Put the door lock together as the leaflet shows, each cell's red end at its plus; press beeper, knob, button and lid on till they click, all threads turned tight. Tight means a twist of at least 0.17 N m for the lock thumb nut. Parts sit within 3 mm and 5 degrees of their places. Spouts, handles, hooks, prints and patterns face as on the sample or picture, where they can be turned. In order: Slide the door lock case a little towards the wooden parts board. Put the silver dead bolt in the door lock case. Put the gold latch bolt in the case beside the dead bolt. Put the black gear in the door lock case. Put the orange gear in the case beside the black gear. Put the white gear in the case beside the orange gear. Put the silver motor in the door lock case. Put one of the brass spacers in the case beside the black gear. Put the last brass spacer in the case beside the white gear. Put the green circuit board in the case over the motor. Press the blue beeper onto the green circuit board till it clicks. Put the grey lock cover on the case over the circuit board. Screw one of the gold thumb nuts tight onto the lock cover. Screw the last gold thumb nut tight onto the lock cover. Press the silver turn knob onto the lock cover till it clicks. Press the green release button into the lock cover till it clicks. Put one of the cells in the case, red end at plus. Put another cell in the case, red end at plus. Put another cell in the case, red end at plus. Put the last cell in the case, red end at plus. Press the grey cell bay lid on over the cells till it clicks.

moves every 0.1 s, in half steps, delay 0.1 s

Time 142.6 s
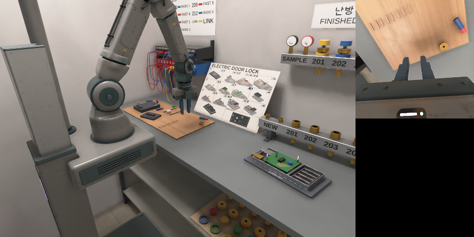C524 R502608508500600506591497541024e474476465

R420502579500492500500
R420502579500492500500
R420504579497492501500
R419506581497492501500
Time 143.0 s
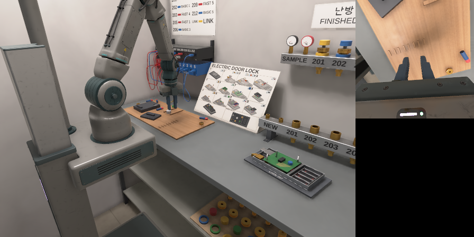C524 R487608522501600505589497546024e469477473

R419506581500490500500
R420506579500490500500
R420506579500492500500
R420508579498492499500
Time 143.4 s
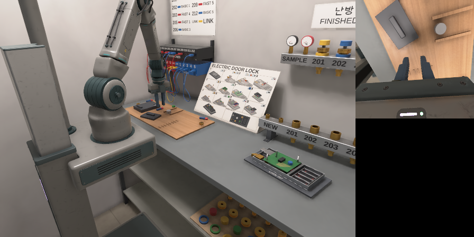C524 R470610540500600503585498552024e463481484

R420508579498492499500
R420510579500490500500e459534556
R420512579500490500500
R420516579500492500500
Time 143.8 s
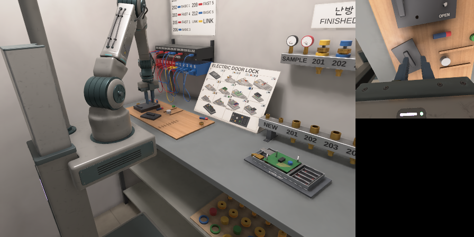C524 R451612559500600502581499558024e453489499

R425520577500492500500
R437524566500494500500
R456524545500496500500
R476520524
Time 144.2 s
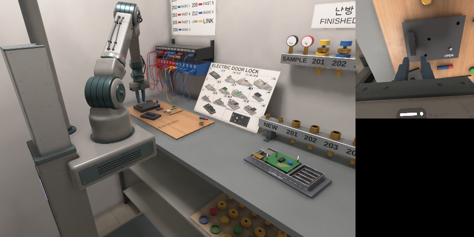C524 R438615573500600501579499562024e448497507

R491510510500498500500
hold
R500500500
hold
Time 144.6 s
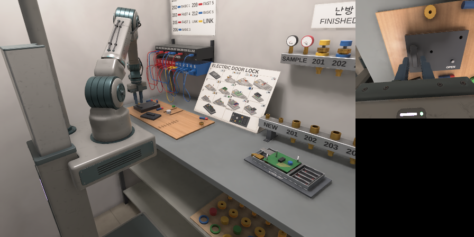C524 R434618576500600501578499563024e446501511

R501506498501500503504
R501518498
R501528498
R501528498
R501518498
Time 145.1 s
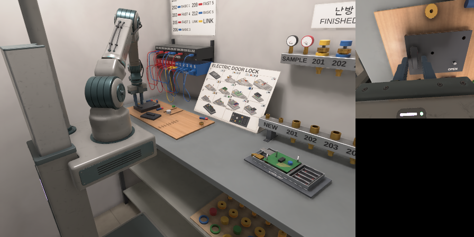C524 R434622576499600501578500563028e446503512

hold
R500502500
hold
hold
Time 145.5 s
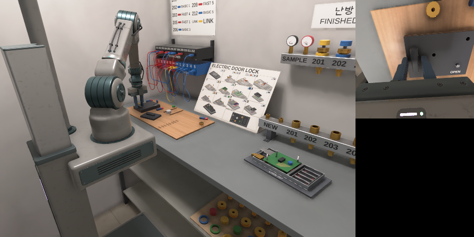C524 R434624576499600501578500563028e446504513

R500498500500500500480
hold
R500500500
hold
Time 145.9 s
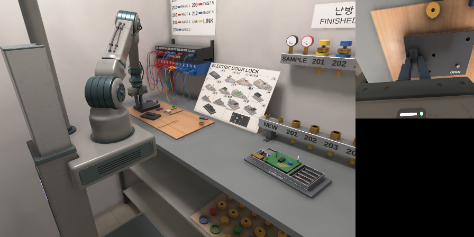C524 R434624576499600501578500563014e446503513

R503492497
R507474492500502500500
R521460479500508500500
R546454456500516500500
R569458436498522499500
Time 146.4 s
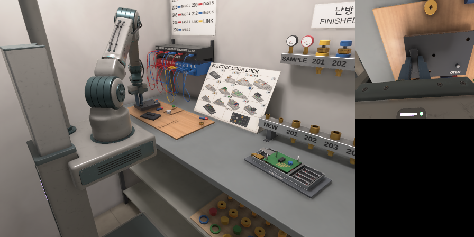C524 R437618573499600501580500560014e448497507

R579466424498524499500
R579474422500524500500
R579478422500526500500
R582480421498526499500
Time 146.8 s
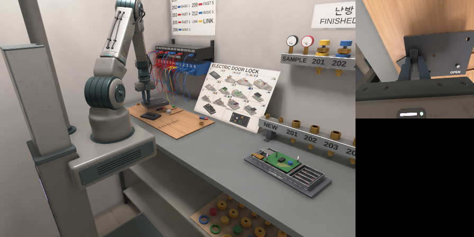C524 R453612557500600502589500545014e455487495

R582484421498526499500
R580486421500526500500
R579488422500526500500
R582488421498526499500
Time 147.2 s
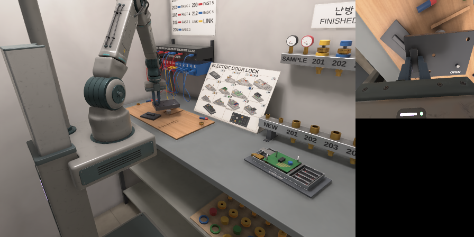C524 R470609540500600501596500527014e461480484

R581490423498526499500
R581490423500526500500
R582490421500526500500
R582492421500526500500
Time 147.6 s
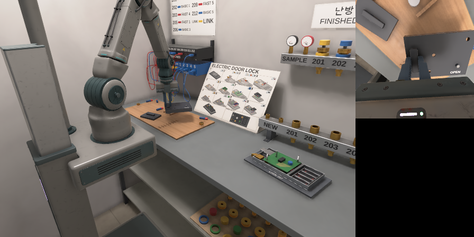C524 R486607526500600501599500511014e465477477

R580492421498526499500
R579492422498526499500
R582494421500526500500
R582496421501526498500
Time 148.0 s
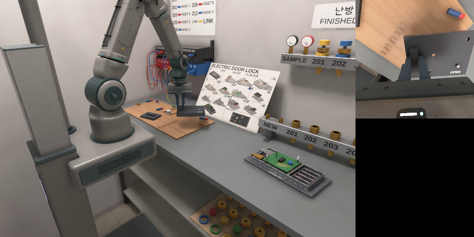C524 R505605507500600501599500489014e471475466

R582496421501526498500
R581494423498526499500
R581496423498526499500
R581496423500526500500
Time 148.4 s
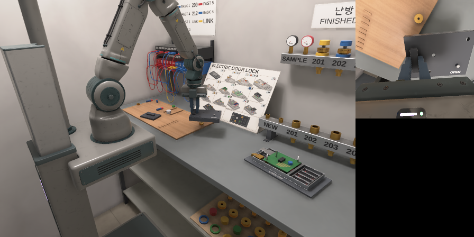C524 R522604490500600501595500470014e477476459

R582498421500526500500
R582498421501526498500
R581500423501526498500
R581500423498526499500
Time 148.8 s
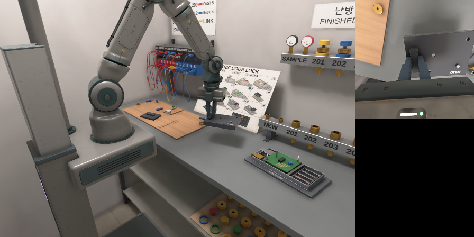C524 R539604473501600501588500453014e485479453

R583500424498526499500
R584500422501526498500
R582502421501526498500
R582504421501526498500e546534481
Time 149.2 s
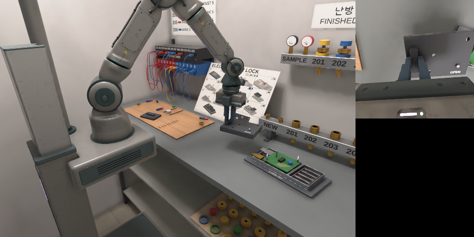C524 R557604457501600501578500437014e495484447

R581506423500526500500
R581508425500526500500
R576512426499526497500
R566516437499522497500
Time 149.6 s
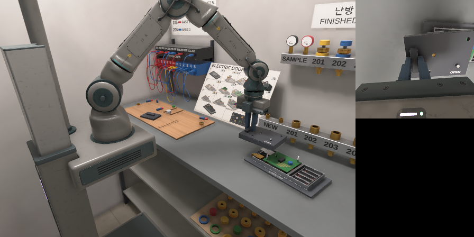C524 R574605440501600501564500423014e505493442

R544518460501514498500
R524516478500506500500
R509508490
hold
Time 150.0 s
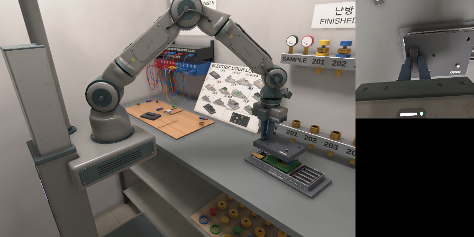C524 R582609432501600501557500418014e510499440

hold
hold
R498502499501500498500
R496504499501500496500
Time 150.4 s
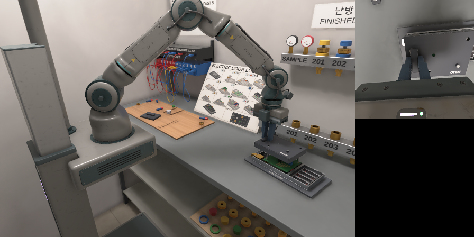C524 R582609432501600501557500418014e510499440

R497506497
R498508499
R500512500
R500512500
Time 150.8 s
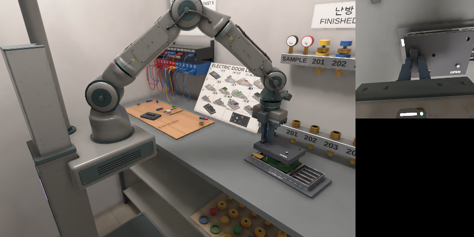C524 R581610432503600501557499418014e510498439

R500510500
R499510502
R499512502
R500512500
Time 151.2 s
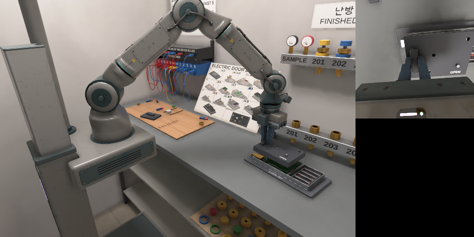C524 R581613432503600501557499418014e511500439

R500512500
R500510500
R500510500
R500512500
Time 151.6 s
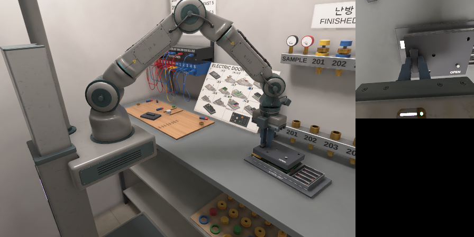C524 R581616432503600501557499418014e512501439

R500512500
R500512500
R500510500
R500510500
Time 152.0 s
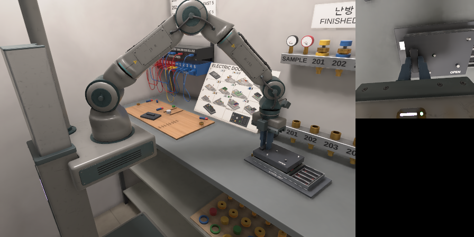C524 R582618432503600501557499418014e513503439

R500510500
hold
hold
R500500500
R500496500
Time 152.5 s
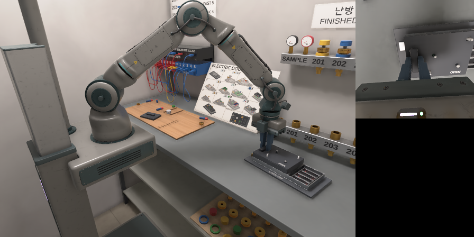C524 R582619432503600501557499418014e513503439

R501494498500500500500
R501494498499500502500
hold
hold
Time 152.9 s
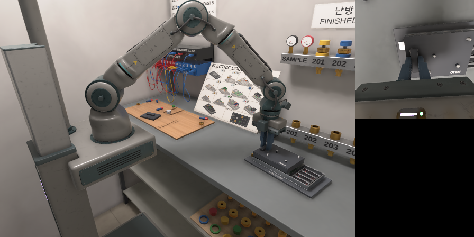C524 R582618432502600501557500418014e513503439

hold
R500500500
R502502501
R501504503
R499504502
R500504500
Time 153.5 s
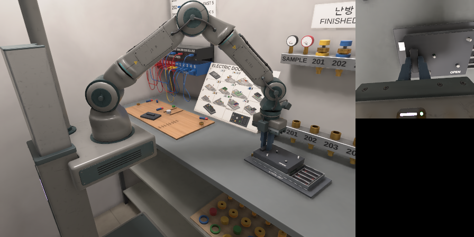C524 R582619432502600501557500418014e514504439

R500502500
hold
hold
R500500500500500500523
hold
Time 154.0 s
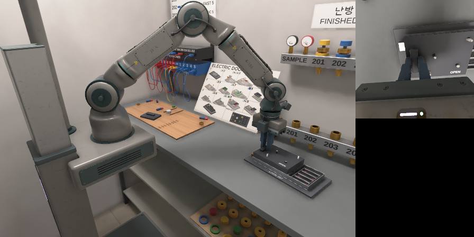C524 R582619432502600501557500418014e514504439

hold
hold
R497488501
R496468505
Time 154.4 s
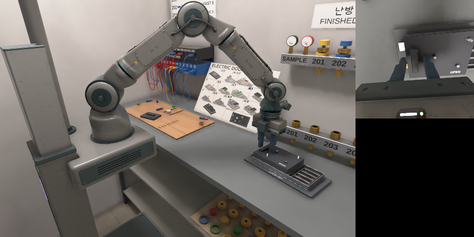C524 R582619432502600501557500418037e513503439

R481454526
R460456559500498500500
R444466585
R436478595500496500500
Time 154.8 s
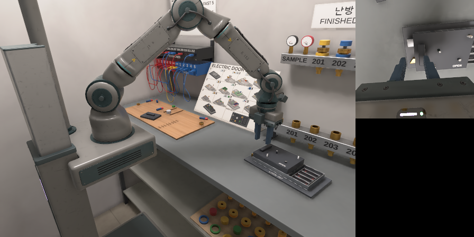C524 R576611440502600501558500418037e506495445

R434488594
R434494594499496502500
R434496596
R436500597500496500500
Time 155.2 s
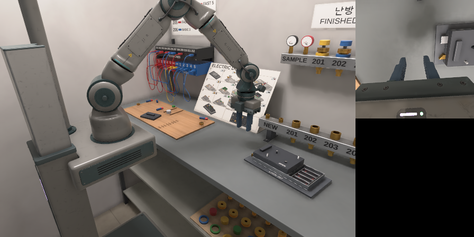C524 R563608460501600501560500420037e497488455

R434504594
R434506594502496501500
R436508595501496503500
R436512595
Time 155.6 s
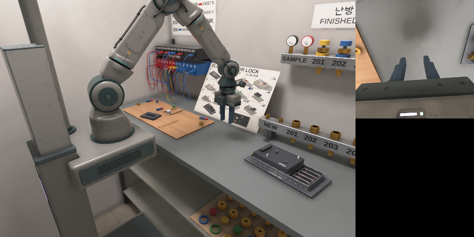C524 R551609478502600501561500421037e492486462

R437516593499498502500
R437520593500496500500
R440528590500496500500
R442538584
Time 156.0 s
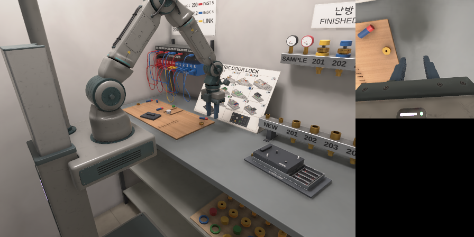C524 R536613501501600501563500423037e485487475

R453542567500498500500
R472538541
R488528517
R496514505
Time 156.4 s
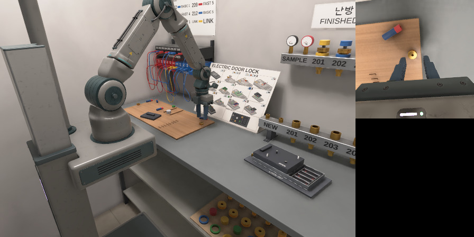C524 R527621513501600500564500423037e484492483

hold
hold
hold
R500518500
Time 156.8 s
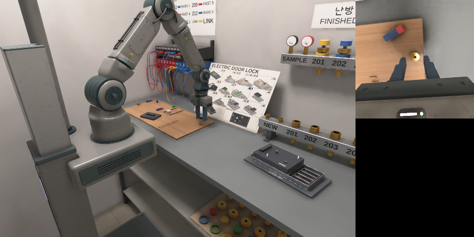C524 R527622513501600501564500423037e485492483

R500534500
R500536500
R502524501
R501512498
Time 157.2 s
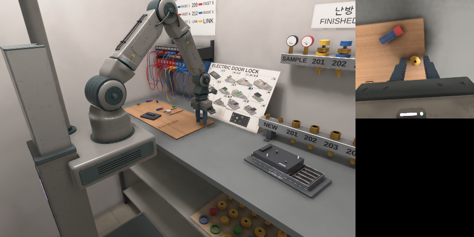C524 R527628514501600501564500423037e487495485

hold
hold
hold
R500500500500500500477
hold
